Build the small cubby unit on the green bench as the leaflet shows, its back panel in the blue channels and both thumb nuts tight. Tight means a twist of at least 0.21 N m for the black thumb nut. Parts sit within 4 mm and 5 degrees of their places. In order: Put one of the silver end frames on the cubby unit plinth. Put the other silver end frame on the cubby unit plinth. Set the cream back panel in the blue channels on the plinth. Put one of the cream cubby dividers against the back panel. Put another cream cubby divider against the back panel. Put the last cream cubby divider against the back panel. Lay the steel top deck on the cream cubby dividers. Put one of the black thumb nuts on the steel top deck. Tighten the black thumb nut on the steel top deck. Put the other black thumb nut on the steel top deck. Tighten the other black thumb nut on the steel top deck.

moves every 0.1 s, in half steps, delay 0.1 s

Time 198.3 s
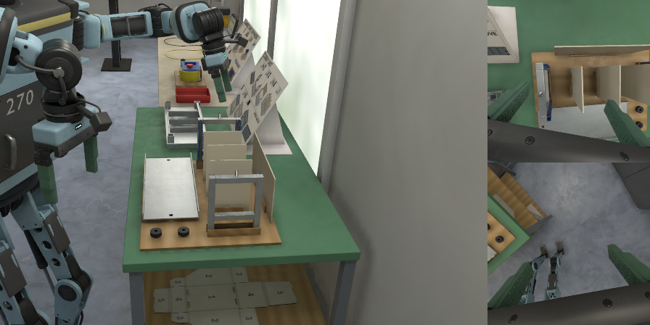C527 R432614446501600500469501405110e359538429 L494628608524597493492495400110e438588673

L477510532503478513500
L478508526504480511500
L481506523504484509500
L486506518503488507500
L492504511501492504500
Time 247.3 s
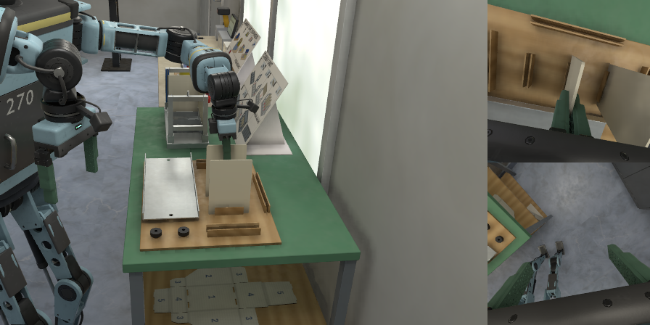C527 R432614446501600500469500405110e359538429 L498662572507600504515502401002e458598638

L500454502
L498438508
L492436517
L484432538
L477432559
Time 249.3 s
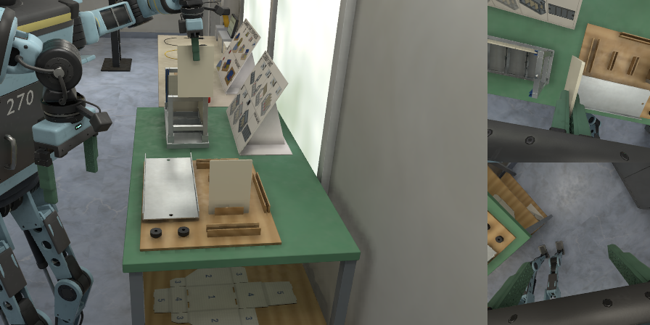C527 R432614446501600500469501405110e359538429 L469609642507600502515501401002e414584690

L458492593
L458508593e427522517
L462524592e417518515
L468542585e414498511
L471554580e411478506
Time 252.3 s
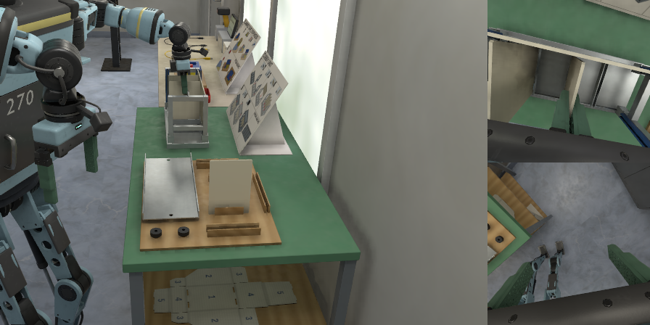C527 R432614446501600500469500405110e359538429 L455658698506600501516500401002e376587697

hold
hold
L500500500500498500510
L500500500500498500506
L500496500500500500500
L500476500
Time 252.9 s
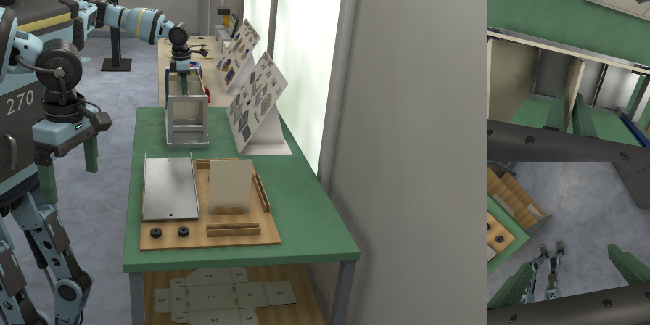C527 R432614446501600500469500405110e359538429 L455658698506600501517500401011e376587697

L500454500500500500519e490504500
L500436500
L500428498
L502436488
L508444473
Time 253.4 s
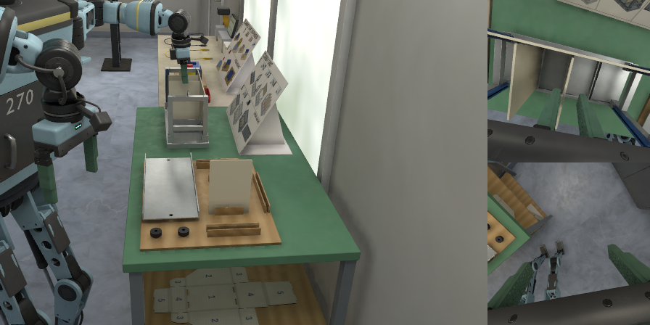C527 R432614446501600500469500405110e359538429 L455645698506600501517500401025e375587697

L517454446
L525462421e533504501
L528472406
L529484400
L529494400
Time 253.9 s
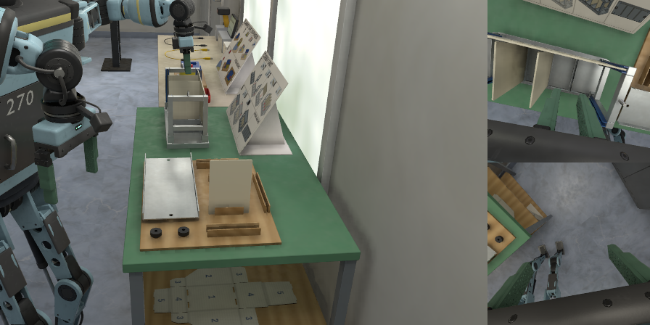C527 R432614446501600500469500405110e359539428 L460633681506600502517501401025e382586697

L531502400498502500500
L531506400
L529508400500500500503
L529510400500500500500
L529514400
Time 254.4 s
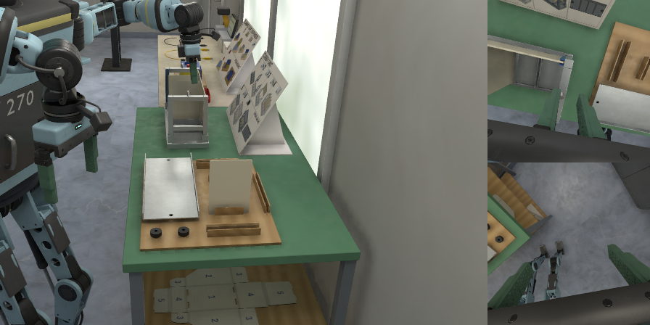C527 R432613446501600500469500405110e359538429 L468633654506600503516502401028e400586694

L529514400
L529514400498500500504
L529516400e585502455
L531516402
L531512400500502498500
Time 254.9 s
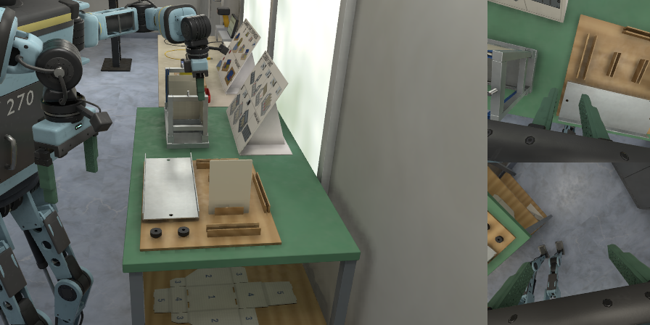C527 R432613446501600500469500405110e359538429 L476637626506600503516502401032e424587684

L527516399
L529514400
L531512402498500500503
L529512402
L529512400e558502416
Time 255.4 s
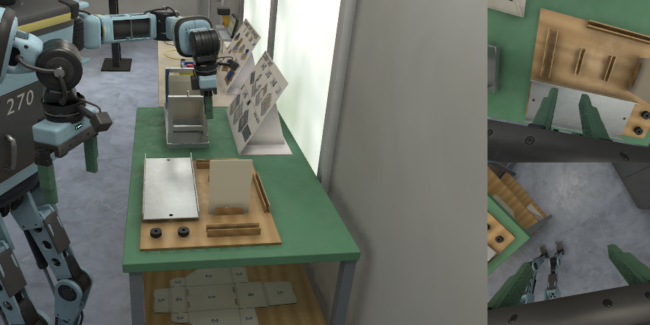C527 R432614446501600500469500405110e359538429 L484641599507600503516502401035e445589666

L529510400
L529508400
L529508400
L529508400
L528506404
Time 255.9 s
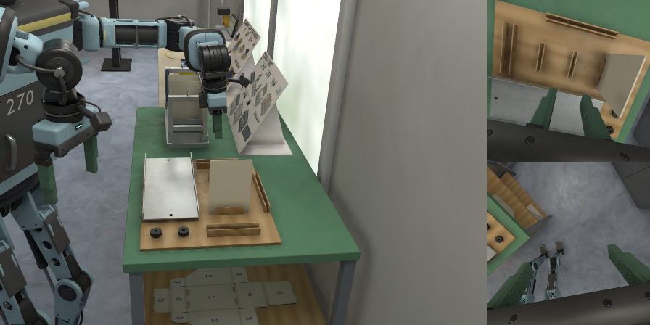C527 R432614446501600500469500405110e359538429 L492644571507600504516502401035e458591640

L527504410e519496408
L521502429500502498500
L514502452
L507502477
hold
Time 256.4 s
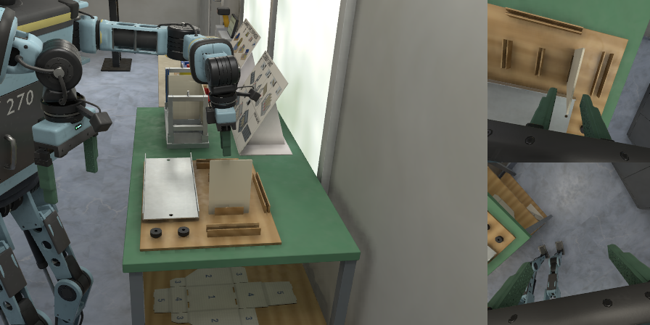C527 R432614445501600500469500405110e359538429 L498645549508600504515503401035e463591618

L502500500
hold
hold
L506518501
L514540503
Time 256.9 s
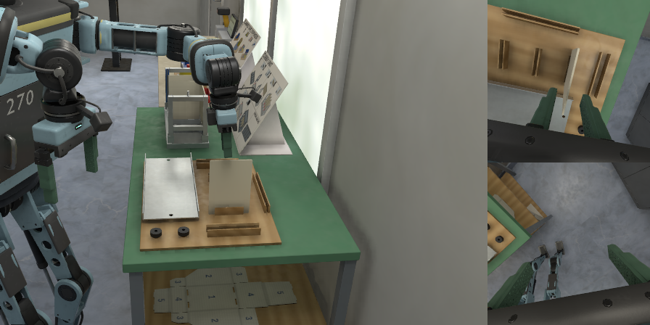C527 R432614446501600500469500405110e359538429 L498645548508600504515502401035e463591617

L516558503
L516560503
L510554502
L504540501
L500520500
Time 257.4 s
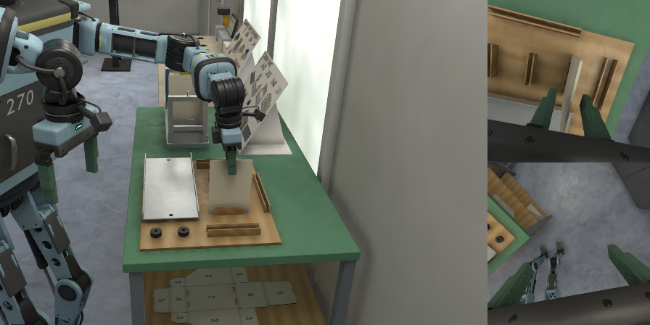C527 R432614446501600500469500405110e359538429 L502659549508600504515502401035e462598616

hold
L500500500
L500500500500500502465
hold
hold
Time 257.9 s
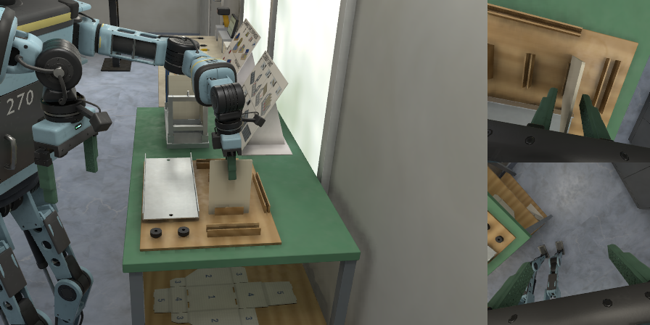C527 R432613446501600500469500405110e359538429 L502662549508600504515502401027e462600615

hold
hold
hold
L500476500
L500452502e503470507
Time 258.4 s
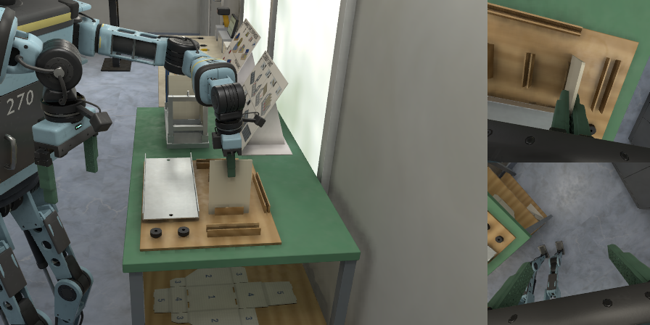C527 R432614446501600500469500405110e359538429 L502661549507600504515502401002e462600615

L498436508e503462513
L494434517e502466521
L488434538500500500500e499468545
L481434561
L474440576
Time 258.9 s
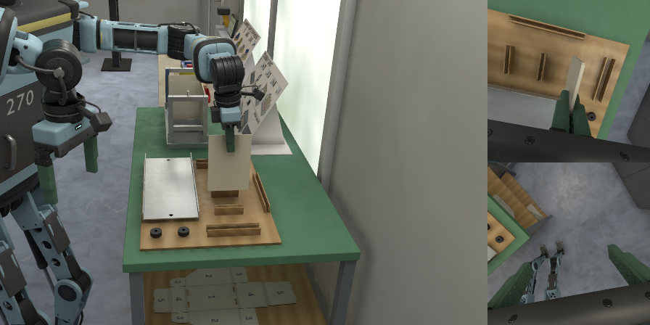C527 R432614445501600500469501405110e359538429 L500644555508600503515502401002e463591621

L468444583
L467450587
L467454587
L465456587
L465456589
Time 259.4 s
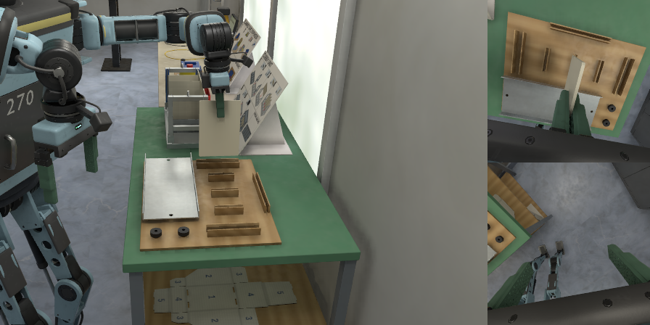C527 R432614446501600500469501405110e359538429 L492629578508600503515502401002e457585644

L465454589e455480578
L463456588e450480573
L463458588
L463456588
L463462588
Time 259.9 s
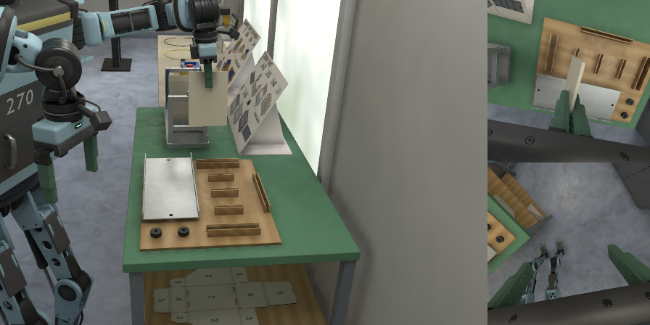C527 R432613446501600500469501405110e359538429 L482617603508600503515502401002e444581666

L463460588
L461462590
L461464590
L460468592
L460472592
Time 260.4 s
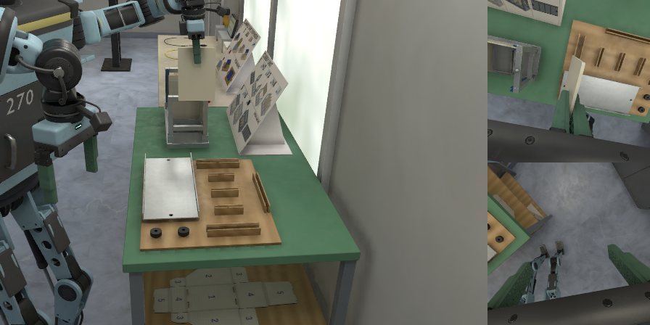C527 R432614446501600500469501405110e359538429 L471607627507600502515501401002e427581682

L460480592
L460488594
L461502596500498500500
L464518595e415524527
L469540588
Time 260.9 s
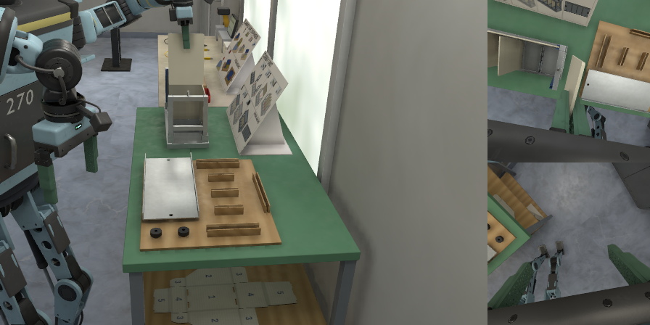C527 R432614446501600500469501405110e359538429 L461604653507600502515501401002e405584693

L475558579e418512513
L482572568e418494509
L486582558e430486504
L492588549e447494501
L498592540e465500499
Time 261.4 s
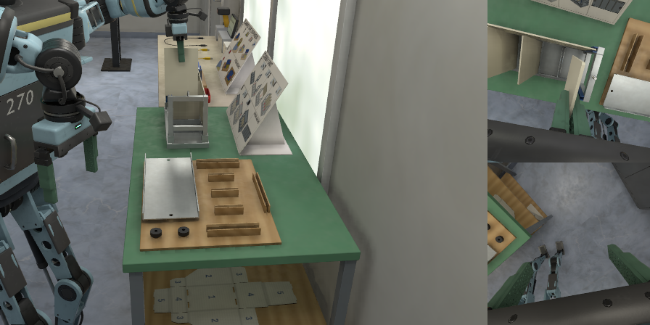C527 R432614446501600500469501405110e359538429 L455623673506600501515500401002e382586697

L501592533500498500500e478500499
L501588527e488502499
L502568519
L501550513
L501526506
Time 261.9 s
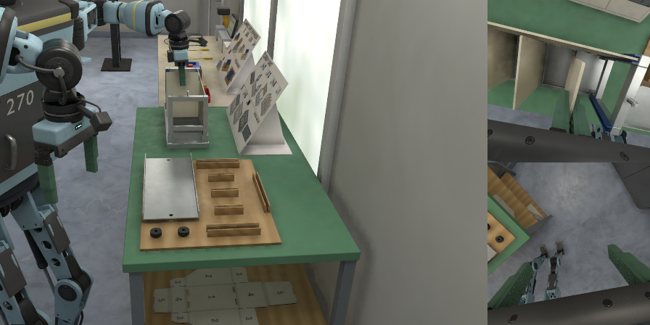C527 R432613446501600500469500405110e359538429 L455646680506600501516500401002e377586697

hold
hold
hold
L506508493
L510516490
L513520488502500500500
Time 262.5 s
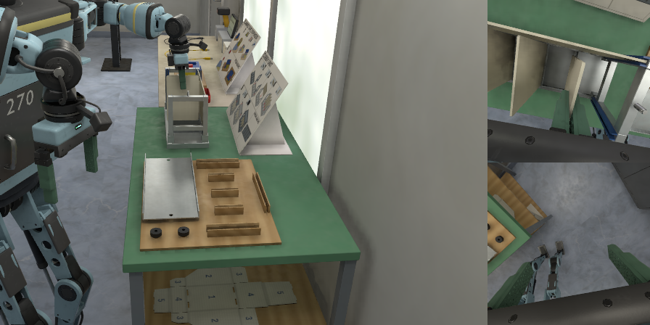C527 R432613446501600500469500405110e359538429 L456648680506600501516500401002e377586697

L510518490
L506518493
L502516498
L502516500
L504518501
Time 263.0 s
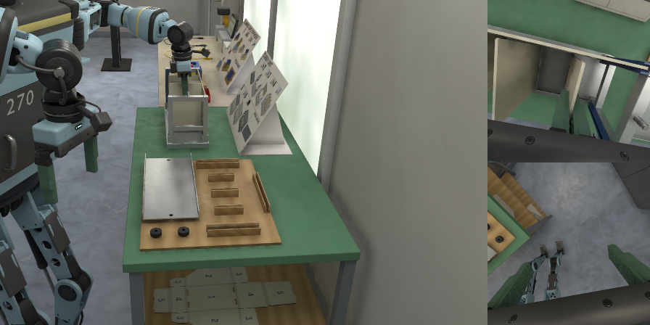C527 R432614446501600500469500405110e359538429 L458654678506600502516501401002e381586697

L502522500
L502522500
hold
L500504500
hold
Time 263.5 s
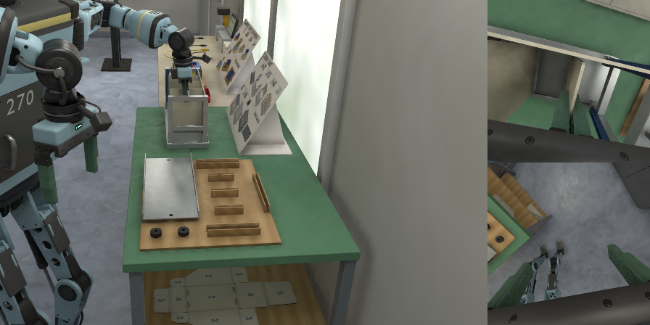C527 R432614446501600500469500405110e359538429 L458659678506600502516501401002e383586697

hold
L500500500500500500510
L500500500500500500506
hold
hold
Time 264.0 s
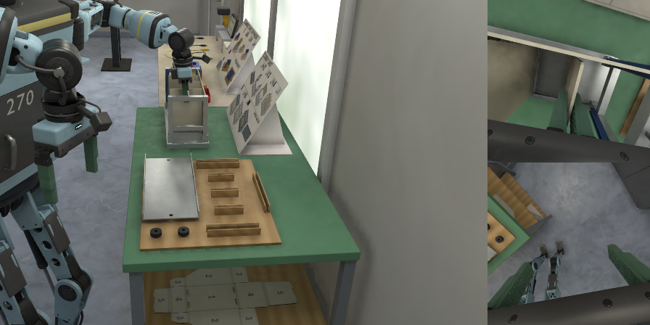C527 R432614446501600500469500405110e359538429 L458659678506600502516501401006e383586697

L500496500
L500474500e492506500
L500450500500500500520e485506501
L500430500e492502500
L501416496500502500500e494498501
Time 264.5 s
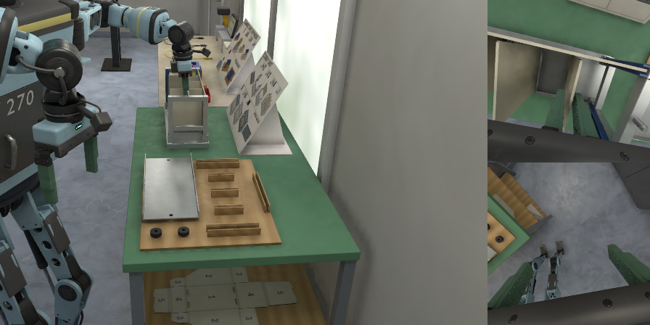C527 R432613446501600500469500405110e359538429 L458651678506600502516501401020e381587697

L501412484500508500500e506498499
L503412466500518502500e518500500
L506422444502528502500
L505436426502534502500
L504454413502538502500
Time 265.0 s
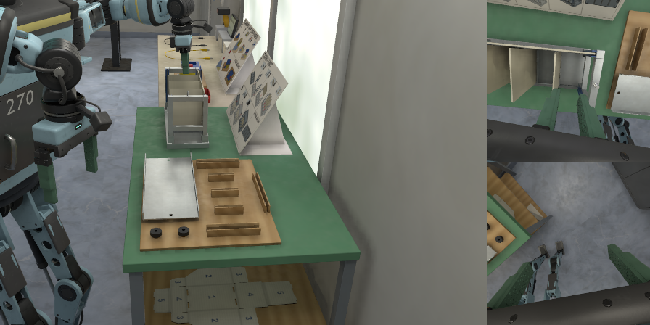C527 R432613446501600500469500405110e359538429 L459628669506600502500502400026e384586697

L504470405502538502500
L501488400502538502500
L499502398500538502500
L495514399499536504500
L492524402502536502503
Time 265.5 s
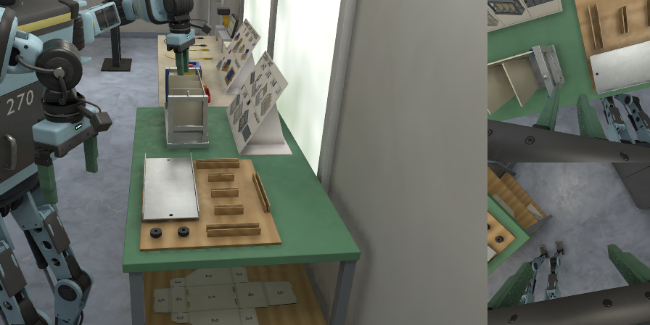C527 R432614446501600500469500405110e359538429 L459623642504600501464502407026e400585694

L490532404502538502500
L489538406500538502500
L488544410500538502500
L486550413500538502500e569506461
L483554415500536502500
